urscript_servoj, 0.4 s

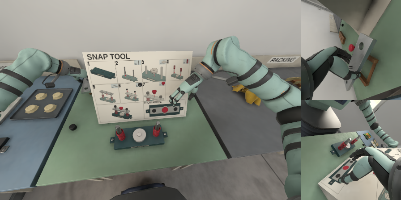R joints 68 69 -30 108 150 -105 -16, 463 -192 932, 0 0 -100, -24 97 0, 67, tips 12 -1 104, 18 79 106, 4 79 105. L joints 75 56 -39 68 115 -74 -52, 706 246 872, 44 6 -90, -14 99 0, 38, tips 14 -13 104, 18 -63 105, 3 -64 105. Torso joints 138. Base. Camera 224 -14 1240, 64 -13 -76, -15 -99 4
servoj([1.1830, 1.2082, -0.5246, 1.8916, 2.6164, -1.8359, -0.2729]) # right
rq_move(44) # right
set_thumb([0.012, -0.001, 0.104]) # right
set_index([0.018, 0.079, 0.106]) # right
set_middle([0.004, 0.079, 0.105]) # right
servoj([1.3109, 0.9766, -0.6887, 1.1893, 2.0089, -1.2873, -0.9049]) # left
rq_move(133) # left
set_thumb([0.014, -0.013, 0.104]) # left
set_index([0.018, -0.063, 0.105]) # left
set_middle([0.003, -0.064, 0.105]) # left
set_torso([0.138])
set_base([0.000, 0.000, 0.0000])

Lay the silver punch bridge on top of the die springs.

servoj([1.1828, 1.2072, -0.5254, 1.8899, 2.6153, -1.8365, -0.2738]) # right
rq_move(42) # right
set_index([0.018, 0.079, 0.105]) # right
servoj([1.1123, 1.3089, -0.6588, 1.7323, 1.8911, -1.1296, -0.4733]) # left
rq_move(180) # left
set_thumb([0.014, -0.035, 0.099]) # left
set_index([0.018, -0.050, 0.102]) # left
set_middle([0.003, -0.055, 0.103]) # left
set_base([0.000, 0.000, -0.0007])
